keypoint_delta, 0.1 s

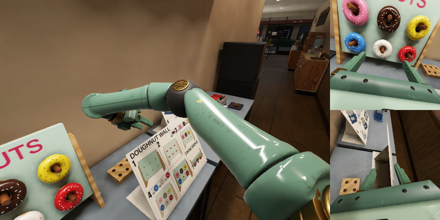R -83 335 547, 64 63 45, 77 -48 -43, 52. L -306 465 193, -78 26 57, 59 0 80, 104. Base. Head -43 26. Camera 642, 0 44 90, 100 0 0

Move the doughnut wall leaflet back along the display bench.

R509514518512503489511497474 L500501499499498500500498499 E501500
